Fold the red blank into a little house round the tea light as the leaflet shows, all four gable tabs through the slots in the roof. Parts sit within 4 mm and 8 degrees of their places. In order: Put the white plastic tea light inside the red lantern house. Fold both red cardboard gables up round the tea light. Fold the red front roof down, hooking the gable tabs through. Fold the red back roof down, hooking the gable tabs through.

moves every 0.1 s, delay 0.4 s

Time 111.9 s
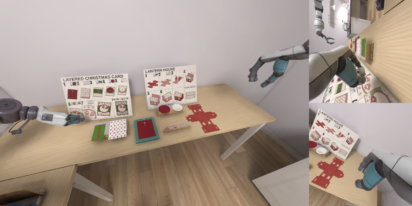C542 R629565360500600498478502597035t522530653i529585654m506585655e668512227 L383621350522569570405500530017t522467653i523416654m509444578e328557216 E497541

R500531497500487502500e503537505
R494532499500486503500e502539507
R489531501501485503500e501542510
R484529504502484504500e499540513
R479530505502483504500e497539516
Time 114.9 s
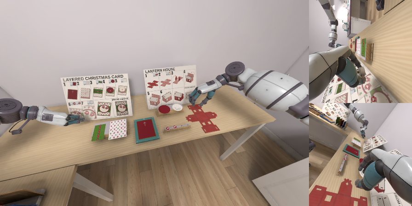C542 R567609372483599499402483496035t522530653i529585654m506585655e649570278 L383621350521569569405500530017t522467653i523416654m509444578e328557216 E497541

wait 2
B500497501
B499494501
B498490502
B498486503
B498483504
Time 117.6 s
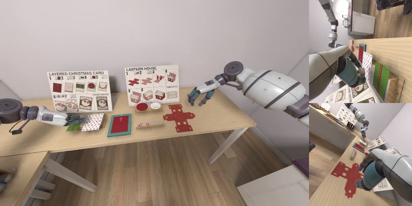C542 R566609372483599499402483496035t522530653i529585654m506585655e650570278 L383621350521569570405500530017t522467653i523416654m509444578e330557216 E497541

B495466508
B495468507
B496470507
B496473506
B496475506
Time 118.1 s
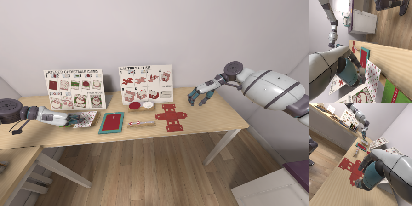C542 R566609372483598499402483495035t522530653i529585654m506585655e650570278 L383621350521569570405500530017t522467653i523416654m509444578e329557216 E497541

B497478505
B497481504
B498485503
B498488503
B499491502
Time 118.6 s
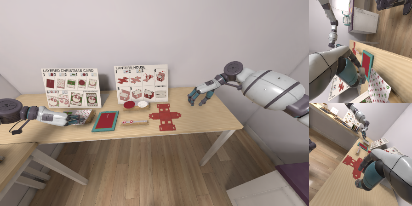C542 R566609372483598499402483495035t522530653i529585654m506585655e649570278 L383621350521569569405500530017t522467653i523416654m509444578e329557216 E497541

B499494501
hold
hold
hold
R498501500t500503500i500498500m500498500 L509500502
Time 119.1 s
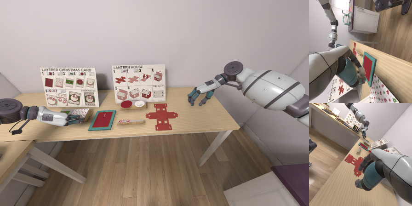C542 R566609372483598499402483495035t522530653i529585654m506585655e648570278 L383621350521569570405500530017t522467653i523416654m509444578e328557216 E497541

R498502501t500506500i500495500m500495500 L522500504
R497504501499501500500i500492500m500495500 L537500507
R496504502t500505500i500495500m500495500 L547500509
R494505502499502500500t500505500i500495500m500495500 L553501511
R493505502499502500500i500497500m500495500 L554501511e509524524
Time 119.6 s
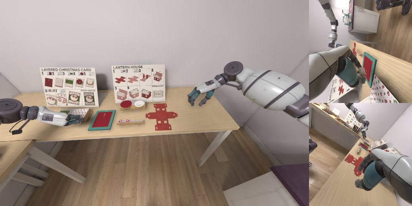C542 R566609372483599499402483495032t522531653i529584655m506584655e648570278 L386621350522569570405500530017t522467653i523416654m509444578e329559218 E497541

R493507502498502500500t500502499m500499499 L555500511
R492507502498502500500t500506498i500496499m500498499 L555499511
R491508502498502500500t500501500i500499500m500499500 L555500511
R490508503498502500500t500503499i500498499m500498500 L555500511e515523531
R490509503498503500500t500505499i500497499m500498500 L555500511e516521532
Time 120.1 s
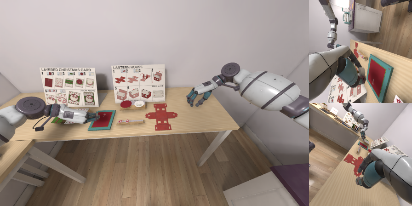C542 R563612372483598497402483498016t522539653i529576655m506576655e647571280 L410622355521569569405499530017t522467653i523416654m509444578e332572228 E497541

R490509503498503500500t500507498i500496499m500498499 L555500511e519521534
R491508503499502500500t500504499 L555500510500500499500e521522534
R491508503499502500500t499495502i500504502m500502501 L555500510e523521535
R490508503498503500500i500505501 L555500510
R490508503498503500500 L555500511
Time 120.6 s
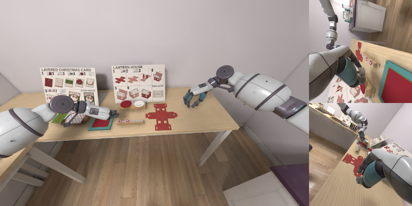C542 R558616374483598494401483503008t522545652i529572653m506574654e644574282 L439622361521569569405499530017t522467653i523416654m509444578e341584244 E497541

R490508503498502500500 L554502511
R490509503499502500500 L553503511500499500500
R490508503498503500500 L550506509
R490508502498503500500 L547509508
R491507502499502500500 L544512508
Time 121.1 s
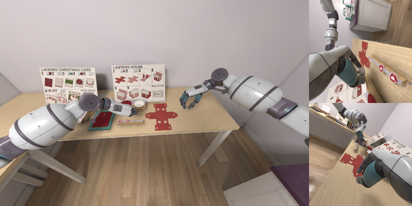C542 R554620375483598491402483507013t521542653i529575654m506575655e641576285 L467622367522569569405500530017t522467653i523416654m509444578e355595263 E497541

R492507502499502500500 L543514508
R493506503499502500500 L542515507
R494506502499502501500e497500503 L539515506
R495505501499501501500 L533515504
R496503501499501500500 L526515503
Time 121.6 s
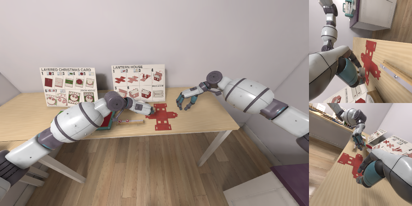C542 R548624376482598489402484512013t521541653i529575654m506575655e639578287 L492626372521569569404500529017t522467653i523416654m509444578e372604277 E497541

R495503501 L520515501
R496502501500501500500 L516513501
L510507500
L504503500
hold
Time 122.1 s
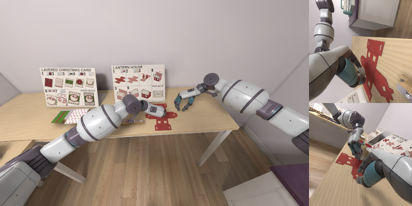C542 R546627377482597487402484515013t521541653i529575654m506575655e637579288 L510635374521569569404500529017t522467653i523416654m509444578e385611283 E497541

hold
hold
hold
hold
L496504500498500498500
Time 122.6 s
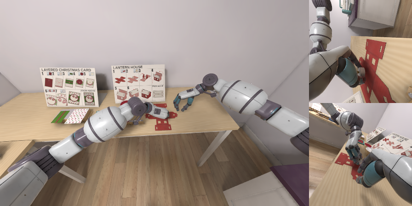C542 R545627377481597487403483515013t521541653i529575654m506575655e637579288 L513637375521569569404500529017t522467653i523416654m509444578e387613283 E497541

L494507501496500496500
L494509501497500496500
L497507501
L499505500
hold
hold
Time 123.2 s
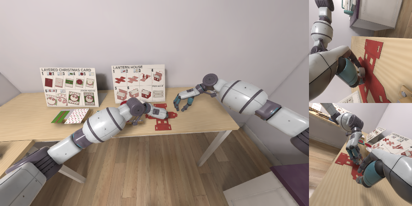C542 R545627377482597487403483515013t521541653i529575654m506575655e637579288 L511640375524570567404505529017t522467653i523416654m509444578e386613281 E497541

hold
Lt501491498i501509498
Lt500497499i500503499
Lt500501500i500499500
hold
Lt500501500
Li500499500
Lt501503500i500497500
Lt501508500i499493500m500501504
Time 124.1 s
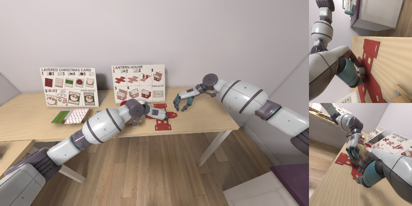C542 R545628377481597487403483515013t521541653i529575654m506575655e637579288 L511641375524570567404505529019t521469653i523414655m509444578e386613281 E497541

Lt501513500i499490500m500500507
Lt501516500i499491500m500500507
Lt500513500m500500508
L500501500499500499500t501509500m500500507
Lt501503500m500501506
Lt501500500
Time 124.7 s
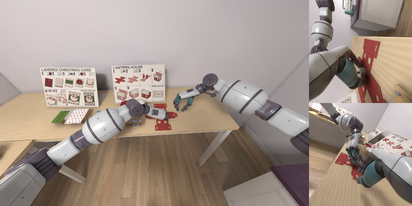C542 R545627377481597487403483515013t521541653i529575654m506575655e637579288 L511641375524570567404505529032t521478653i522406655m509445584e386613281 E497541

L500501500500500500500
Lt502498501
L500499500t502497501
L500492500
L499485501499500500500t503496500
L494479501496499499500t501497500e494487508
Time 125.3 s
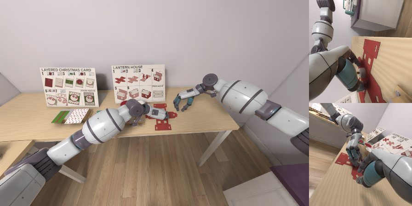C542 R545627377481597487403483515013t521541653i529575654m506575655e637579288 L511641375524570567404506529042t520487653i522402655m509446593e386614281 E497541

L489477500492498499500t500498500
L484480501487498499500t499499500
L482484503484497498500
L481488504483497498500
L481490504483497499500
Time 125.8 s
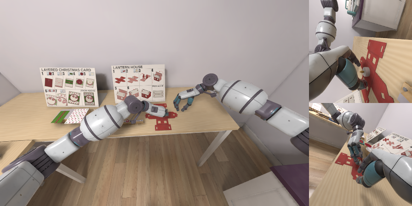C542 R545627377481597487403483515013t521541653i529575654m506575655e637579288 L509633375524574563404508527038t522482653i522402655m509446593e383609283 E497541

L483491504485497499500
L486493503487497499500
L492495502492498499500
hold
hold
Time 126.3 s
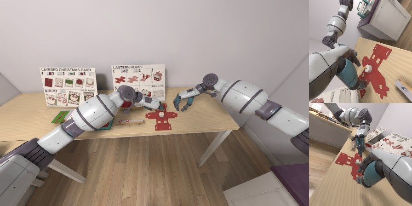C542 R545627377482597487403483515013t521541653i529575654m506575655e637579288 L499627375523588542403517518038t522482653i522402655m509446593e381603287 E497541

L500500500
Li500499500
Lt499504500i500495501m500500505
Lt499513501i503487502m499497524
Lt500520501i505477500m497471550
Lt501522500i506478499m497433554
Lt501518497i506486498m499437534
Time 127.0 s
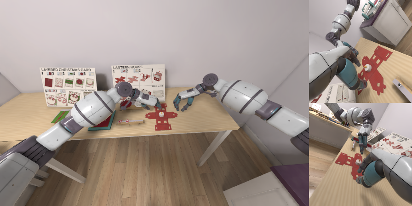C542 R545627377481597487403483515013t521541653i529575654m506575655e637579288 L497626375523590536403519515038t522482653i522402655m509446593e381601288 E497541

Lt500512497i504491498m500459509
Lm500480500
hold
Lt500501500
hold
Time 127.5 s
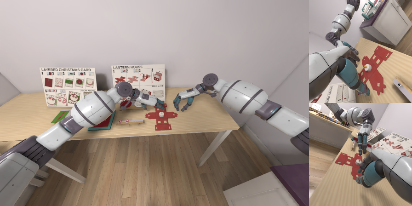C542 R545627377481597487403483515013t521541653i529575654m506575655e637579288 L497626375523590536403519516109t522509653i529375655m506384655e381601288 E497541

hold
hold
hold
hold
hold
hold
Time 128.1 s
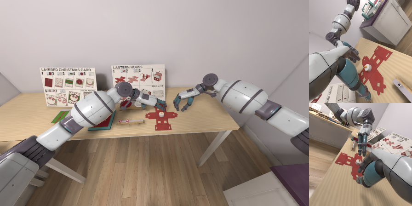C542 R545627377481597487403483515013t521541653i529575654m506575655e637579288 L497626375523590536403519515119t521514652i530372654m506370655e381601288 E497541

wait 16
L498500502496499500500t500492502i500503501m500503500
L496500503493499499500t500488502i500507501m500506500
L495499505490498499500t500486501i500509500m500509500
L494500506489498499500t500488500i500509500m500511500
L493499507488498499500t500490499i500509499m500511499
L493500506489498499500t500491500i500510500m500511500
L493500506489497499500t500490500i500510500m500511500
L494500506488497500500t500494500i500510500m500511500
L494500506488497499500t500496500i500510500m500511500
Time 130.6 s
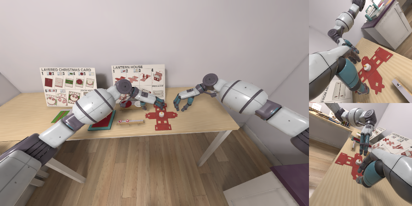C542 R545627377482597487403484515013t521541653i529575654m506575655e637579288 L495626377524594523403522510094t522497653i530383655m506381655e383600291 E497541

L493501506489498499500t500497500i500504500m500505500
R499503500 L493504506489498499500t500497500i500504500m500505500
R497505500 L494504506490498500500t500497500
R496508500 L496507504492498500500t500499500i500502500m500501500
R496509500 L497509503495499500500t500493500i500506500m500503500
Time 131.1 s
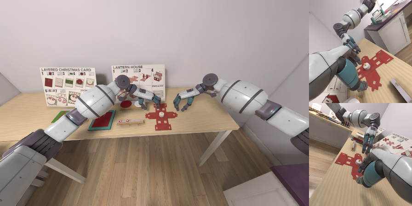C542 R545627377482597487403484515013t521541653i529575654m506575655e637579288 L492626379525597504403525500067t522486653i530400655m506399654e387599294 E497541

R495510500 L498511501497499500500t500498500i500501500m500501500e501500500
R494510500 L499510500t500495500i500503500m500502500
R494510500 L499510500t500502500i500497500m500499500
R495510500 L500510500
R496508500 L500510500
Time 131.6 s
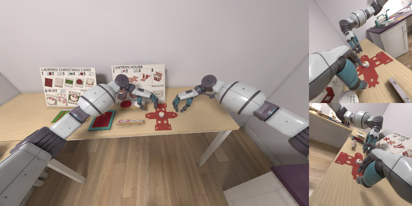C542 R543631377482597487403483515013t521541653i529575654m506575655e636581288 L489630381526596491404526494057t522481653i530405655m506403654e390598296 E497541

R497506500 L500508500
L500505500
R500501500
hold
hold
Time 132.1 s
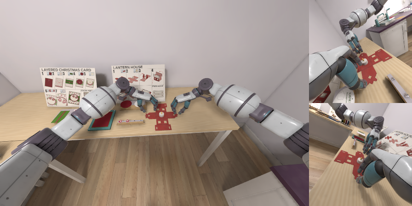C542 R541636377482597487403483515013t521541653i529575654m506575655e634584289 L489635381526596491404526494059t522482653i530402655m506402654e390600295 E497541

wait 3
R499504500 L500504501
R499507500499499500500 L500507501
R499509500 L501509501
R499507501 L501507501
R499505500
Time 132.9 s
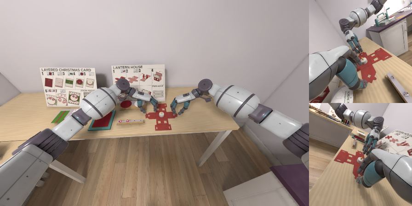C542 R541637378482597488403483515013t521541653i529575654m506575655e634584289 L489636381526596491404526494059t522482653i530402655m506402654e390601295 E497541

Rt500499500 L500503499
hold
hold
R497501500 L502502500
R495500500 L504500500
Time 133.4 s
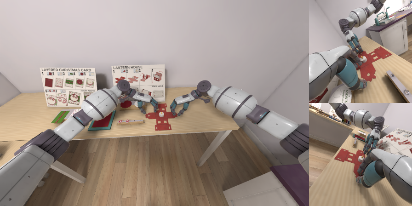C542 R540639378482597487402484515013t521542653i529575654m506575655e633585290 L489638381526596491403525494059t521482653i530402655m506402654e391602295 E497541

R493500500t501499501 L506500500
R494500500t501499500 L506500500
R495501499 L504500500
R497501499 L503500501
R498499500 L502499501
R499498500e502496501 L501497500t500499500
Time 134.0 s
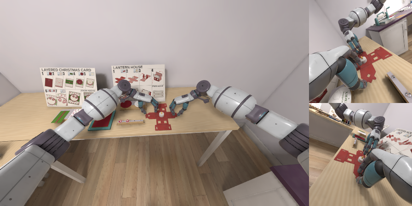C542 R538639378482597486402484515015t521540654i529575654m506575655e632585290 L491638381526596491403525494060t522482653i530402655m506402654e392602295 E497541

R500497500 L500497500
R500496500t500502500 L500497500t500497500
Rt500503500
L500499500t499497500
hold
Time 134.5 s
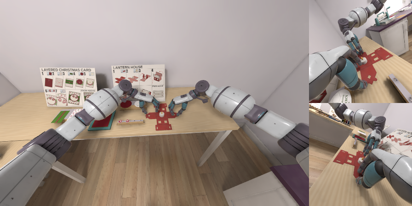C542 R537638377482597486402484514016t522539653i529575654m506575655e632584290 L492637381526596491403525494061t522484653i530402655m506402654e392601296 E497541

Rt500504499
Lt500497500
R500499500501500500500t500504499 L501499500t501496500
R499496500502500501500t500504499 L502495500500499500500
R497491499502500501500 L503491500
R496488498503499502500t500505499 L504487501499498500500t501495499
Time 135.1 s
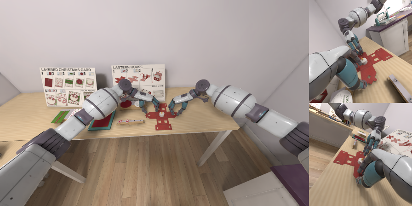C542 R537637377482597486402484515015t521539654i529575654m506575655e633584290 L492637381526596491403525494061t521483653i530402655m506402654e392601296 E497541

R495485498505498502500 L505486501499498500500e499493504
R495486498506498502500t500506498 L506487501499497500500t501494499e499493504
R495487498507498503500t501507498 L507489501499497500500e500494503
R495491498506498503500t501507498 L506491501498498499500t501493500
R496495498504499502500t501507498 L505494500499499499500
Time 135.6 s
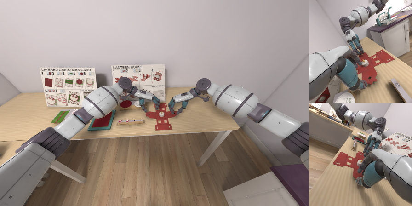C542 R536633377480598491403481512017t521538654i529575654m506575655e634583289 L493632382525596491403525491061t521484653i530402655m506402654e392599297 E497541

R499501500500500501500t500507498 L502501499t502493500
R502506501497501500500 L498506499500501499500
R504511503494501498500 L495511498501502499500
R506513503493502498500 L493513498501503499500t502493500
R506511503495502498500t501505499 L493512498
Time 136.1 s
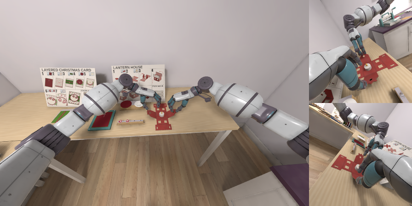C542 R535628377478597498403478509014t521541653i529575654m506576655e636583288 L495628382525596490404524488060t521483653i530402655m506402654e392597298 E497541

R507508502497501499500 L493507499500501499500
R507503501t501503500 L494503499
R506500500499500500500t500500501 L494501499t501498500
R504499500t500496501 Lt499504500
Rt500495501 Lt499505500
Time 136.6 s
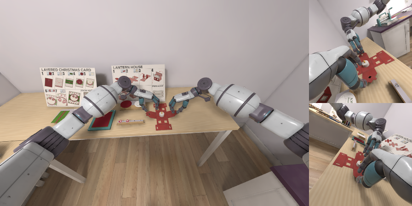C542 R538633377481598490403482513010t521544652i529575654m506576655e634583289 L491632381526596490404525491055t522478653i530402655m506402654e391599296 E497541

L500500500t499505500
hold
hold
hold
hold
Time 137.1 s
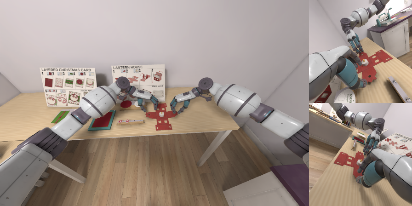C542 R540633377480598490403482513014t522541653i529575654m506576655e635583289 L490633381526596490404525491058t522481653i530402655m506402654e390599296 E497541

R500502502500499500500 L501501500501500500500
R499504503500498500500 L502504500501499500500
R500507503499499499500 L501508500
R500510502498500499500 L500510500
R500509501 L499509500501501499500
R499507500499500500500 L500506500
R499504500 L502504500
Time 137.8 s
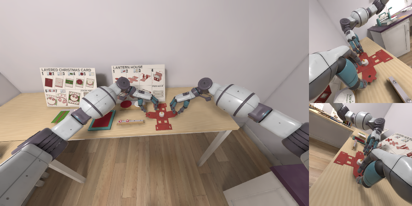C542 R540635378481598489402482512014t522541653i529575654m506576655e633584290 L490634381526596492404525491059t522481653i530402655m506402654e390600295 E497541

R497502500 L504502500
R496501500 L505501500
R496501500 L504500500
hold
R499500500 L501500500
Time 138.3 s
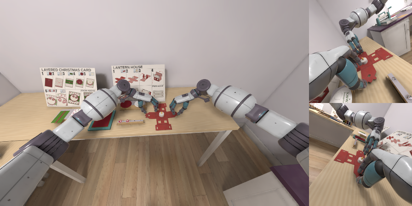C542 R539638378481597487402483512014t522541653i529575654m506576655e632585290 L491637381527596492404526492059t522481653i530402655m506402654e391602294 E497541

Rt500501500
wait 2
R499499498t500502499e502496501 L501499498
R498498496 L502498496t500498500
R499496493t500503499 L502497493
R499496490 L502497491e493498497
R500496488t500504499 L502496489499499500500t500496500
